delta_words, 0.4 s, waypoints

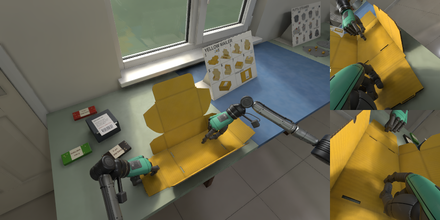R 222 675 494, -11 99 -3, -95 -11 -28, 0, tips 33 78 94, 29 110 121, 5 40 64, -10 38 59, -22 38 55. L -85 680 299, 9 99 5, -87 10 -48, 23, tips 16 -20 107, 17 -73 108, 6 -43 74, -10 -40 66, -22 -39 60. Base. Camera 679, -1 70 71, 100 2 0

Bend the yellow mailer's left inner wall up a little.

R right 3 down 16 tipaway 1 tipright 3t500501499i498481505m500500500r500500500l500500500 L right 4 up 2 away 3 tipaway 0 close 2t500498499i500500500m500501500r500500499l500500499 B500500500
